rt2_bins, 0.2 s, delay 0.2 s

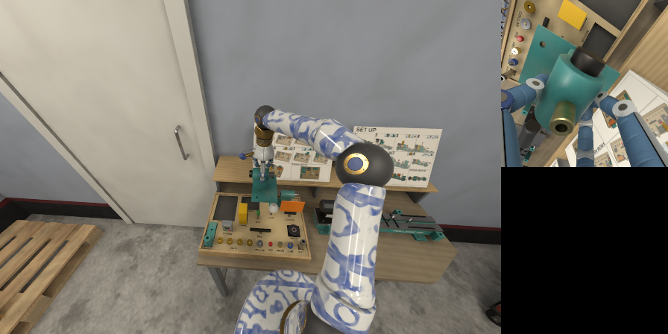R 553 142 312, 2 0 -100, 100 0 2, 28, tips 0 -52 146, 4 5 146, -6 5 146. Base. Head 4 42. Camera 25 157 811, 74 5 -67, 7 -100 0

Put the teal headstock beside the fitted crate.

0 129 166 125 128 128 128 183 128 128 128 128 128 128 128 128 128 128 128 128 128 128
